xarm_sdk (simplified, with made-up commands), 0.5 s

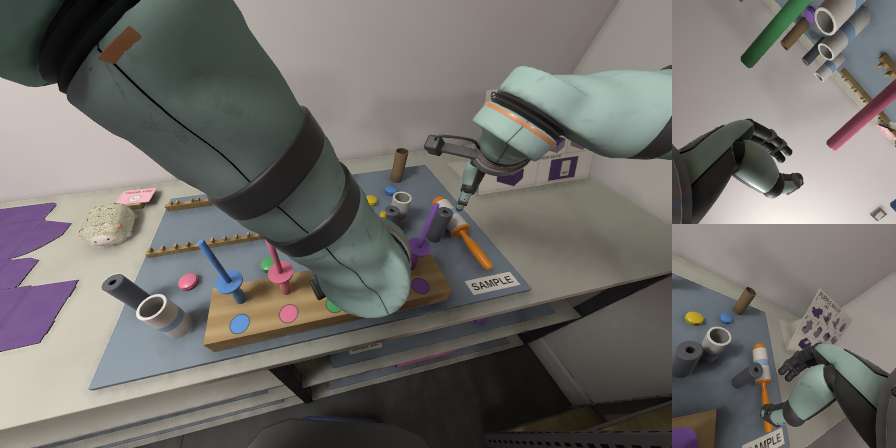R 512 -215 1031, -2 0 -100, 86 -51 -1, 43, tips 12 12 104, 18 68 105, 3 68 105. L 429 134 1114, 20 98 -2, -98 20 -4, 25, tips 12 -21 104, 18 -58 105, 3 -59 105. Base. Head 3 36. Camera 184 2 1304, 68 4 -73, 4 -100 -1
right.set_servo_cartesian([511.9, -215.0, 1031.2, -179.3, 0.6, 59.3])
right.set_gripper_position(454)
right.move_thumb(12.4, 12.0, 104.0)
right.move_index(17.7, 67.6, 105.3)
right.move_middle(3.5, 67.6, 104.9)
left.set_servo_cartesian([429.2, 133.5, 1113.6, -119.0, 87.3, -40.6])
left.set_gripper_position(265)
left.move_thumb(12.1, -20.7, 104.0)
left.move_index(17.5, -58.4, 105.3)
left.move_middle(3.1, -58.6, 104.8)
base.move(0.0, 0.0, 0.0)
head.move(2.6, 35.8)

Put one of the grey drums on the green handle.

right.set_servo_cartesian([574.5, -232.7, 959.5, -180.1, 0.0, 59.3])
right.set_gripper_position(465)
right.move_thumb(12.2, 11.1, 104.1)
right.move_index(17.7, 68.0, 105.3)
right.move_middle(3.5, 67.9, 104.9)
left.set_servo_cartesian([429.3, 133.7, 1113.5, -120.2, 87.3, -41.8])
left.set_gripper_position(266)
left.move_thumb(12.2, -20.5, 104.0)
left.move_index(17.5, -58.1, 105.3)
left.move_middle(3.2, -58.2, 104.8)
base.move(0.1, -0.1, 0.0)
head.move(2.6, 35.6)
